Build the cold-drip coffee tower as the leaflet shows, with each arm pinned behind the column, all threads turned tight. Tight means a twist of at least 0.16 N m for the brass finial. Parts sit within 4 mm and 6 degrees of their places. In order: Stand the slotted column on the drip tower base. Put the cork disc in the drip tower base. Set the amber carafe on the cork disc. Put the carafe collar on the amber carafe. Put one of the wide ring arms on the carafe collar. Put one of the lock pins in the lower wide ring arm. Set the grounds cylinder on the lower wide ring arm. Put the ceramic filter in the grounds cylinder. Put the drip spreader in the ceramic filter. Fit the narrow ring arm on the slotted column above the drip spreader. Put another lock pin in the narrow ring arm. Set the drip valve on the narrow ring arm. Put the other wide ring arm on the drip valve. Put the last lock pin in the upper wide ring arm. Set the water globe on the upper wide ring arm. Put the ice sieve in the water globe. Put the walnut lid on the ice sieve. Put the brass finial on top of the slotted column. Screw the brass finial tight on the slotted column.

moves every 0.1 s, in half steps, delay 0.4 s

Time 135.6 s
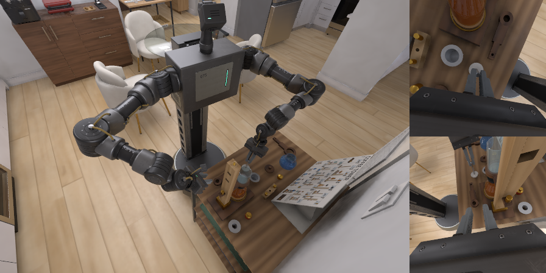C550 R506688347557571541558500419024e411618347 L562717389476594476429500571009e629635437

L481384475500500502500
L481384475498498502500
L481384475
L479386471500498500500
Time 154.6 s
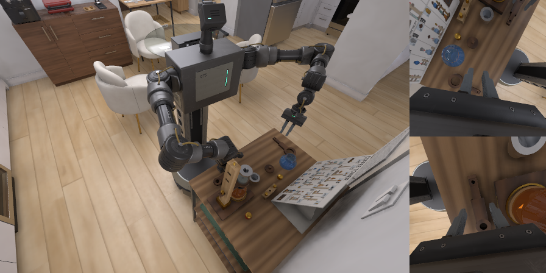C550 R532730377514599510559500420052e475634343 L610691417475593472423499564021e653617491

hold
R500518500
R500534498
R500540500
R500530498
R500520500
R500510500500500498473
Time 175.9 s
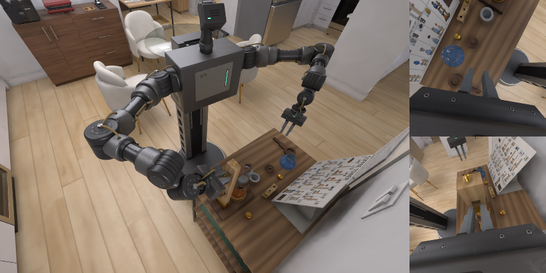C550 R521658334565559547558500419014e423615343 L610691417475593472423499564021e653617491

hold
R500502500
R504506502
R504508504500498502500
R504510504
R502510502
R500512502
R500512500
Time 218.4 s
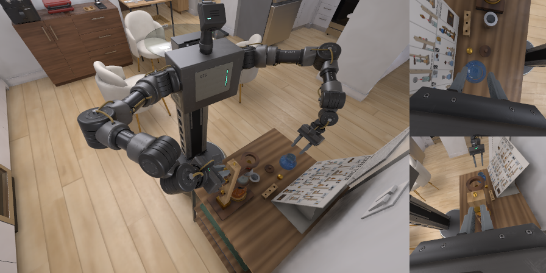C550 R520643333565560547558500419014e423604345 L622697395464591479450500587045e646608469

hold
hold
hold
hold
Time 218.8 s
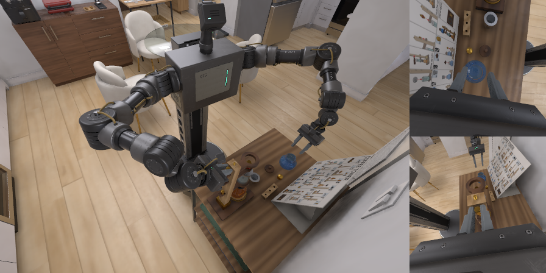C550 R522644335565560547558500419014e424605345 L622696395464591479450500587045e646608469

hold
R500502502
R502506504
R502510504
R502512502
R500512502
R500510500
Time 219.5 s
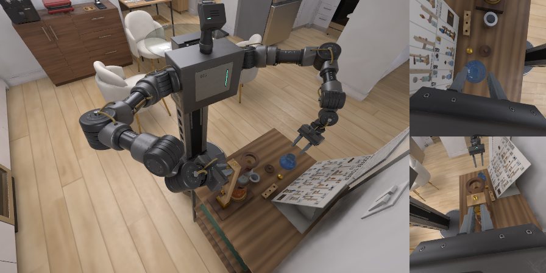C550 R522644335565560547558500419014e424605345 L622697395464591479450500587045e646608469

R500510500
R500512500
R500512502
R500512500
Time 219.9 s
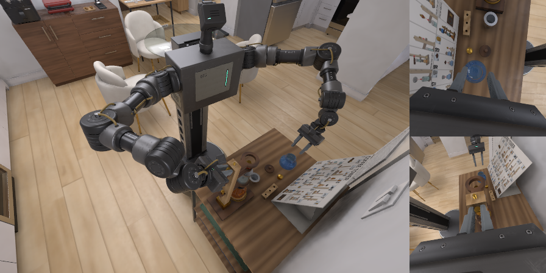C550 R522646335565560547558500419014e424606344 L622697395464591479450500587045e646608469

R498512500
R498512500
R498508500
hold
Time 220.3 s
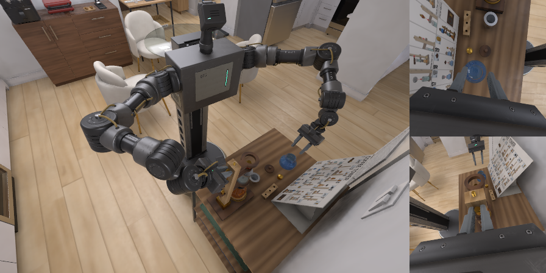C550 R522649335565560547558500419014e424607344 L622697395464591479450500587045e646608469

hold
R500500500
hold
R500500500500500500510
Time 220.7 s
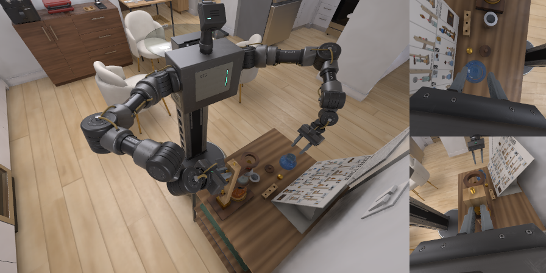C550 R522651335565560547558500419014e423609344 L622697395464591479450500587045e646608469

R500498500
hold
hold
hold
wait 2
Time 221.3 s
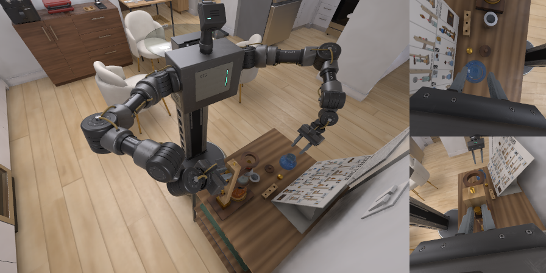C550 R522651335565560547558500419019e423609344 L622697395464591479450500587045e646608469

R484484490 L500516500500500500530
R468470485 L500534500
R452460503500498500500 L500548500
R447464536502496500500 L500548500500498500500
R450478560502498500500 L500540502
R460500569500502500500 L498530502
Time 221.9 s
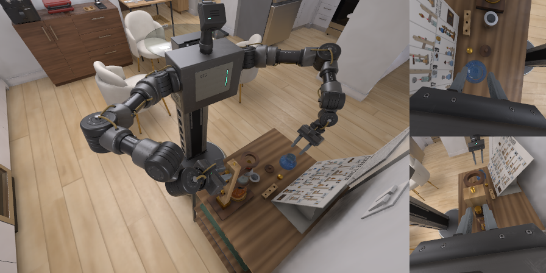C550 R521650334565560547559500419024e423608344 L622697395464591479450500587045e646608469

R472514559 L498516502500500500500
R479516541 L500506500
R489512520
hold
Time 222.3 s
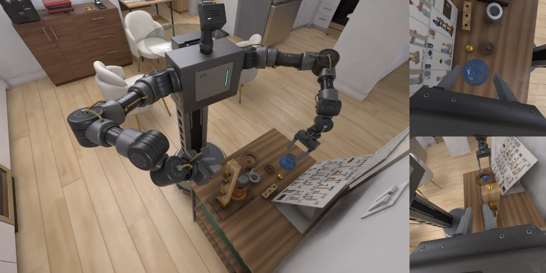C550 R510643341564560548559501419024e413606348 L622707395464591479450500586075e647614467

hold
hold
hold
L500514502
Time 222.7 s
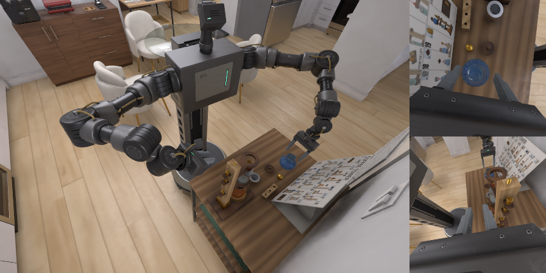C550 R507646348565560547558500419024e405610351 L622709395464591479450500586075e647615466

L500528502e500530496
L500536502e502538498
L502532502500500502500e502526498
L500526502e502518498
L498522502
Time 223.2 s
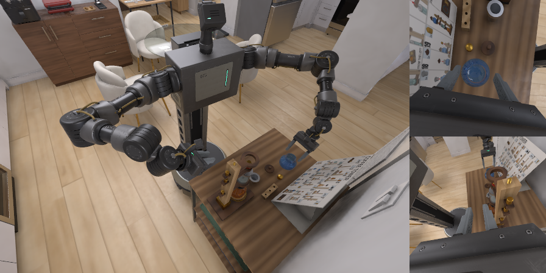C550 R507646348565560547559501419024e405610351 L622710395464591479450500586075e647616466

L498516500
L500510500500500500474
hold
L500502500
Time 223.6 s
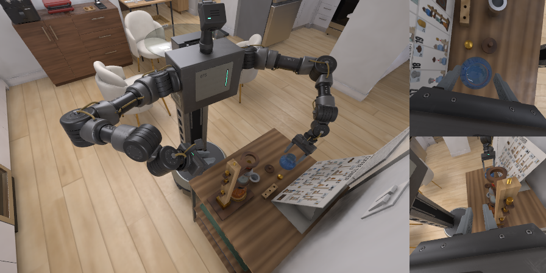C550 R507646348565560547559501419024e405610351 L622717395463590479450499587075e647621466

L500502500
hold
hold
L498478500500500498493
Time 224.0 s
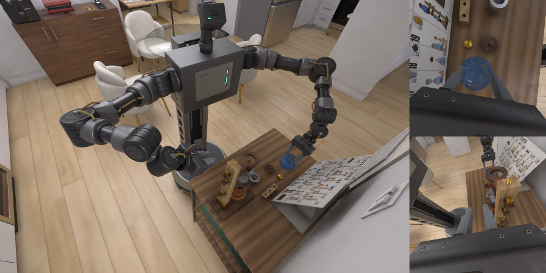C550 R507646348565560547559501419024e405610351 L622719395463590479450499587062e647623465

L496452500500500498504
L486420498
R498498502 L474404501
L466390499500502502500
L464386499
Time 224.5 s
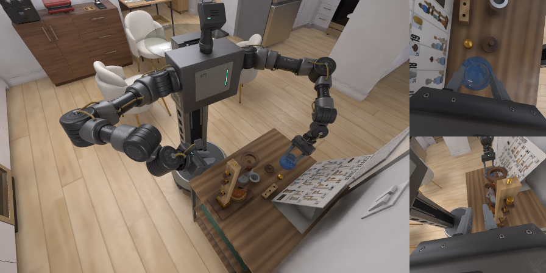C550 R507646348565560547559501419024e405610351 L622718395463591479450499587055e647623465

L462384497
L462384497e486432510
L460386495e482432507
L458386493e478436501
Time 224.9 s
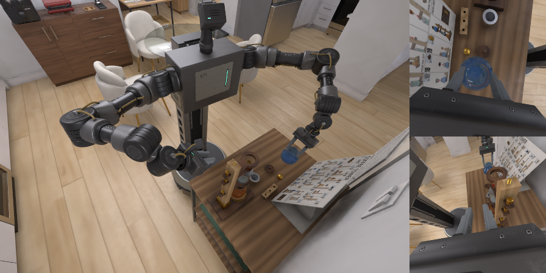C550 R507646348565560547559501419024e405610351 L618700395463591479450500587055e647612468

L453388483e474438493
L449394476e469442483
L443400464e461444471
L439408456498498500500e455448461
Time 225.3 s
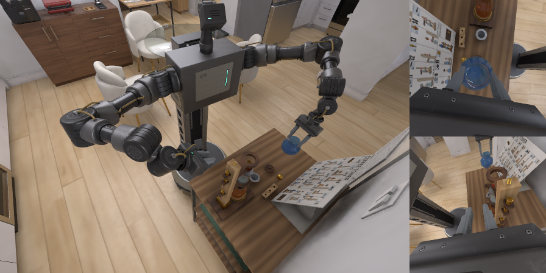C550 R507646348565560547559501419024e405610351 L611677394463590479450499587055e645599471

L434416444
L432424438498498500500
L428432432500496502500
L426438426
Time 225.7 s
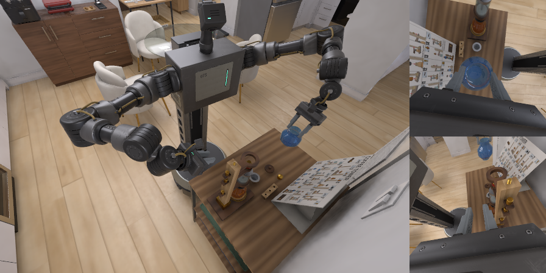C550 R507646348565560547559501419024e405610351 L600655390462590480451499587055e638587467

L426442426498496500500
L420444426498496500500
L412454435498494500500
L402466441498494500500
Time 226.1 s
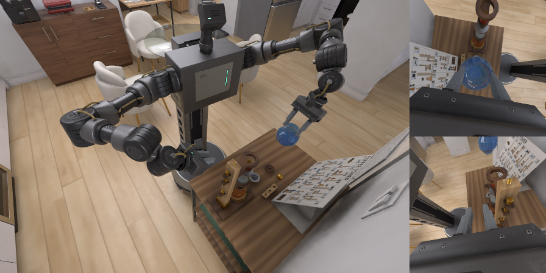C550 R507646348565560547559501419024e405610351 L589641379463590479449500586055e627578456

L396480451498494500500
L399492461500494500500
L413502471500494500500
L431510478498494502500
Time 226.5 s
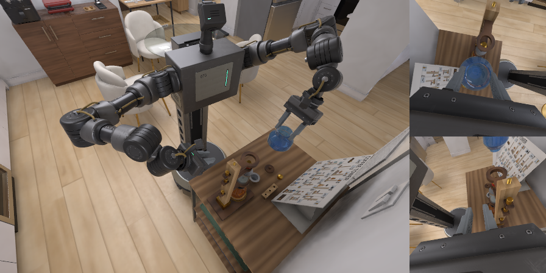C550 R507646348565560547559501419024e405610351 L571629363463590477446499584055e610572443

L460520487
L484528494
L498520500500500500500
hold
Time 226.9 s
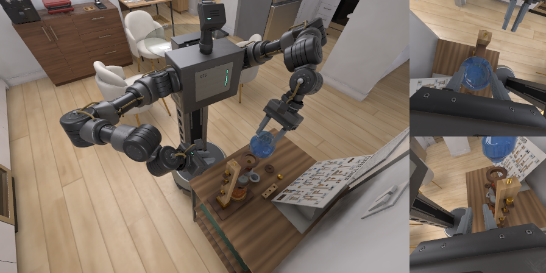C550 R507646348565560547559501419024e405610351 L551627354464590476443499582055e595572433

hold
hold
hold
hold
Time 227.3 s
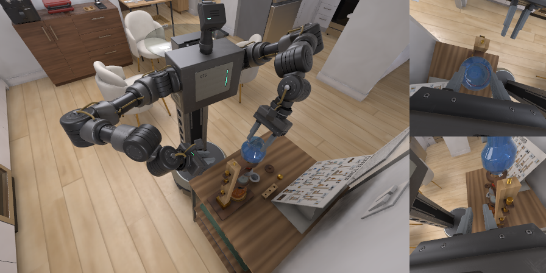C550 R507646348565560547559501419024e405610351 L545631352464590474442500581055e594575430

hold
hold
hold
L500502502
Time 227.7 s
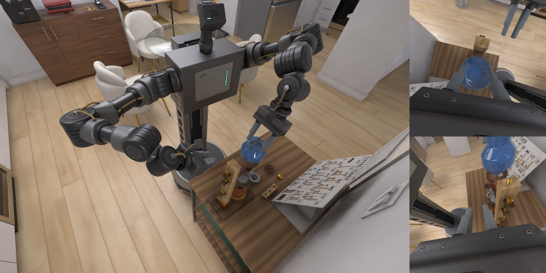C550 R506646348565560547559501419024e405610351 L545631352464590474441500581055e594574430

L502506502500500502500
L504508502
L504508502
L502508502
L500508502
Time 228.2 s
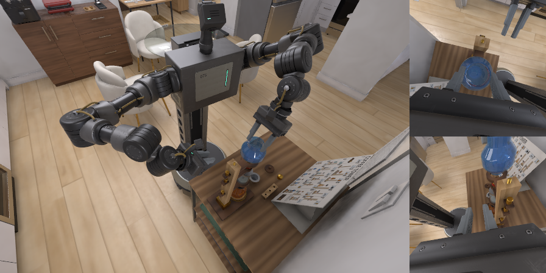C550 R507646348565560547559501419024e405610351 L545632352464590474442500581055e594575430

L500508500
L500510500
L500510500
L500510502
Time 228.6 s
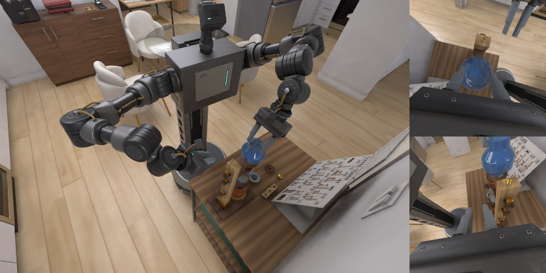C550 R507646348565560547559501419024e405610351 L546634352463590475442499581055e595576430

L500508502
L500508502
hold
hold
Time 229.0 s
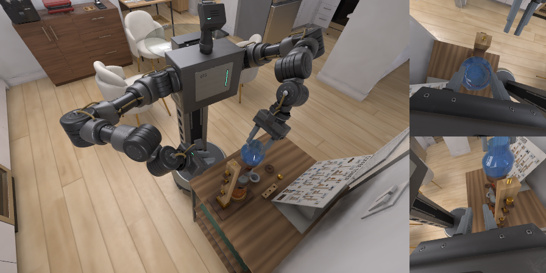C550 R507646348565560547559501419024e405610351 L546636352464590475442499581055e596577429

hold
L498502498500500500512
hold
hold
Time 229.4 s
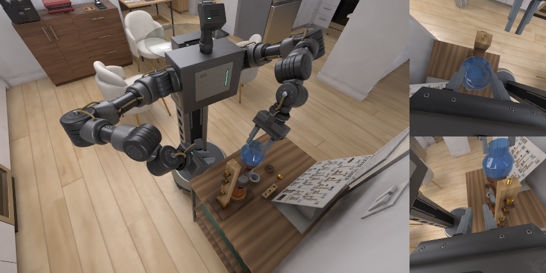C550 R507646349565560547559501419024e405610351 L546637352463589474441499581055e597578429

hold
hold
L502498502
hold
hold
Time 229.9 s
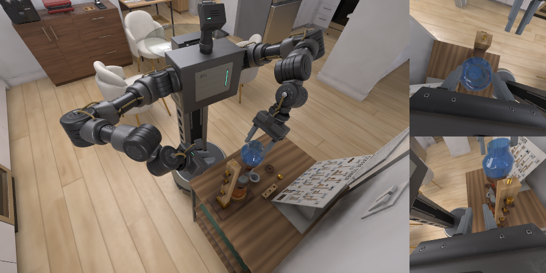C550 R507646348565560547559501419024e405610351 L546637352463589474441499581067e597578429

hold
L508480506
L520460515502500498500
L543448533508500490500
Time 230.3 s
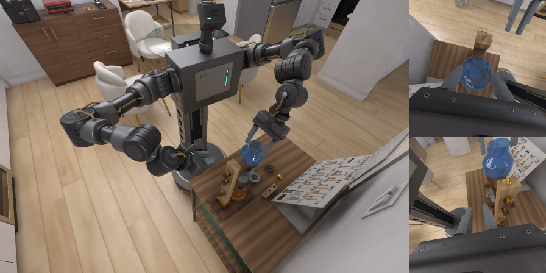C550 R507646348565560547559501419024e405610351 L546637352463589474441499581067e597578429

L560456552512502484500
L556482574510504486500
L545516593506506492500
L531542601500506502500
L521554603496506506500
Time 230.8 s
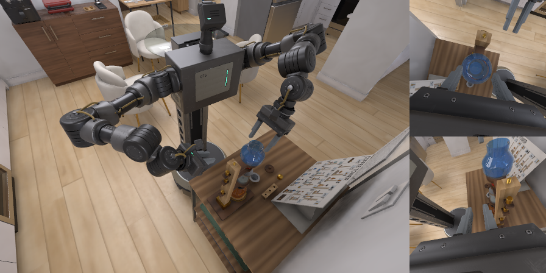C550 R507646348565560547559501419024e405610351 L550631355466591476441499581067e597573432

L511560602496504508500e598540559
L503560598496502508500
L497554588
L494548576500498504500
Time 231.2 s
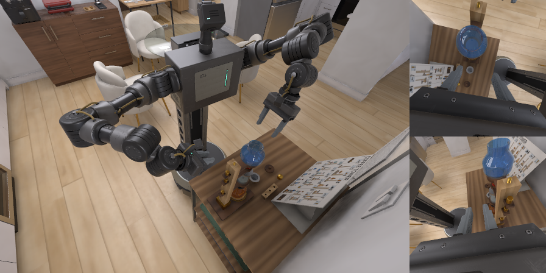C550 R506646348565560547559501419024e405610351 L558631369471594481444500583067e609570443

L496538556
L497528540500498500500
L497516522
hold
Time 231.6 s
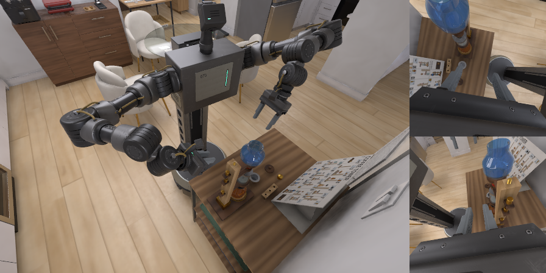C550 R507646348565560547559501419024e405611351 L560644391466591478445500584067e626579454

hold
hold
hold
hold
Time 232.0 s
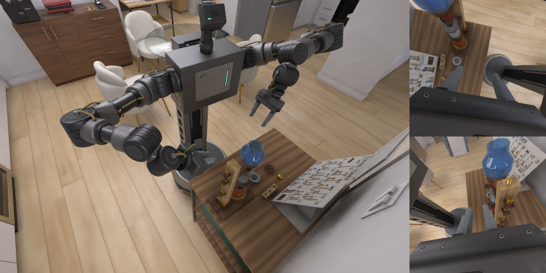C550 R507646348565560547559501419024e405611351 L560649400466591477444500583067e630582458

hold
B500500493
B500500480
R498500500 B500500464
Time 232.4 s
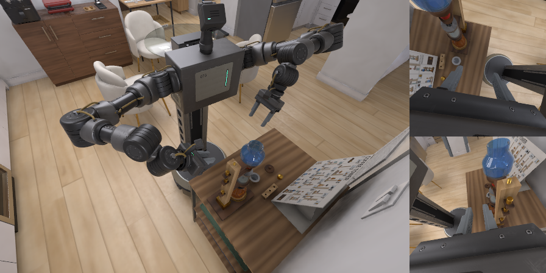C550 R507646348565560547559501419024e405611351 L559650400466591477444500583067e630582458

L496498498 B500500450
R494500498 B500500439
B500500431
L498500500 B500500427
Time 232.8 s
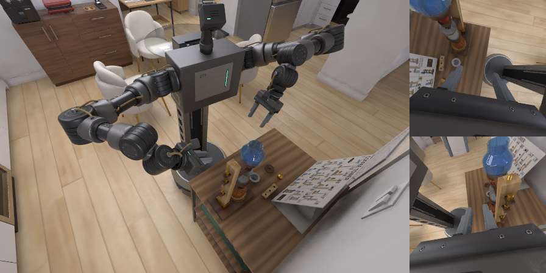C550 R502646348566560545556501417024e402611353 L557650398465591478447500585067e630582454

R500500502 B500500423
B500500425
R498500502 B500500430
B500500438
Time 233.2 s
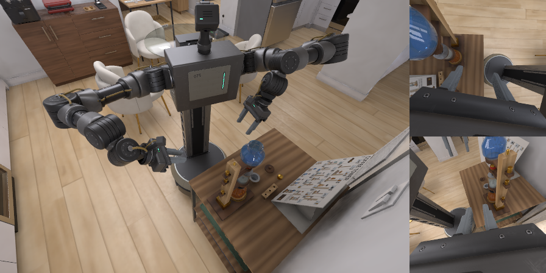C550 R481646348573560534542501409024e382611370 L543650390462591484461500592067e623582432

B500500448
R506498500 B500500460
B500500475
L504500500 B500500489
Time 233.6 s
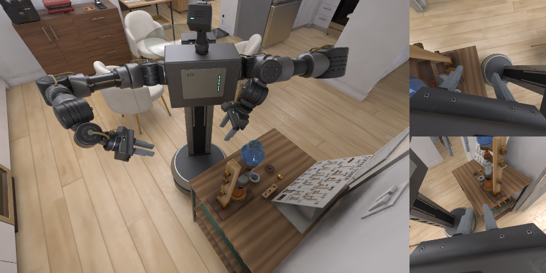C550 R449646356579560516519501402024e360611398 L519650381460591494484500599067e609582406

R504500498 L506500500
hold
hold
hold
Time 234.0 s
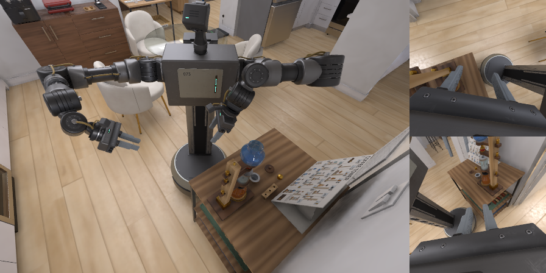C550 R436646361580560508509500400024e350611415 L508650379459591498494500600067e599582392

hold
L510520504500500498512
L526544509
L540568513500502496500
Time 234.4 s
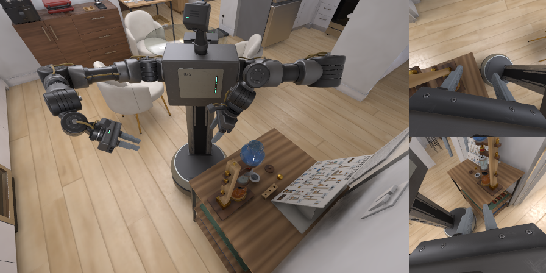C550 R437646361580560508509501400024e350611415 L509650379459591498494500600067e599582392

L548580515500504496500
L561588518500504496500
L573586522500504496500
L589576523500506496500e573554526
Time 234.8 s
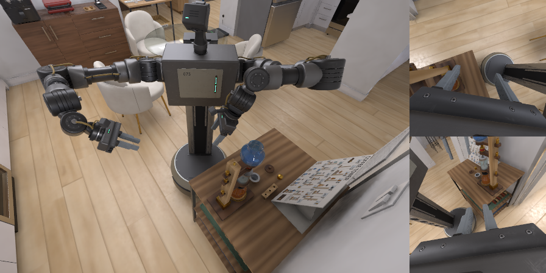C550 R436646361580560508509501400024e350611415 L512655380460592498494500600079e600584391

L599562521500508498500e585548543
L605554517500510500500e592546559
L604554511500510500500
L596564497
